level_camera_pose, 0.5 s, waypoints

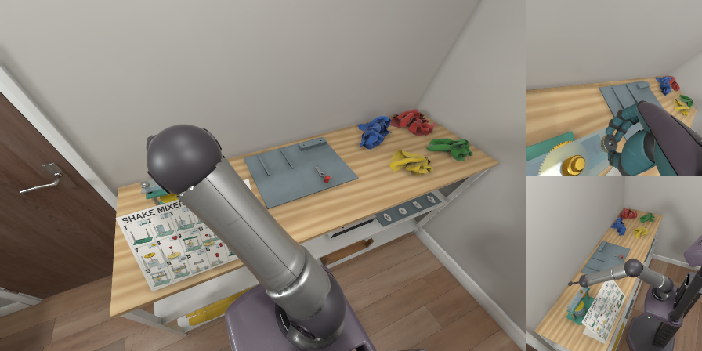R -232 608 556, 0 100 1, 56 -1 83, 15, tips 6 32 123, 25 63 125, 6 62 125, -10 41 57, -21 40 52. Base. Camera 833, 0 75 66, 100 0 0
R442652389500600501556499583015t500500500i500500500m500500500r500500500l500500500 B500500500

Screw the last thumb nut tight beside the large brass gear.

R442652389501600500573499568000t521526490i496488495m499491496r499502499l500502499 B500500501
